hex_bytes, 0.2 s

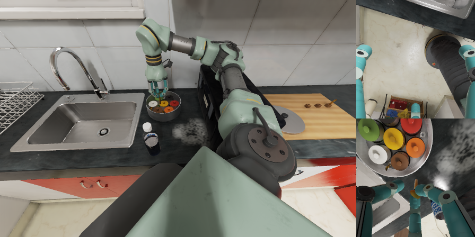R -91 349 469, 0 100 -1, 38 -1 -93, 15, tips 0 -30 146, 8 3 147, -7 3 146. L -496 113 110, 0 100 0, 67 0 74, 142, tips 0 82 147, 71 -41 147, -71 -41 147. Base. Head -48 48. Camera 548, 0 75 67, 100 0 0

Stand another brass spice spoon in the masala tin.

8C05C08947FC800915E7E800800800800800800800800800800800800800800800000800800800800800800800800800800800800800800
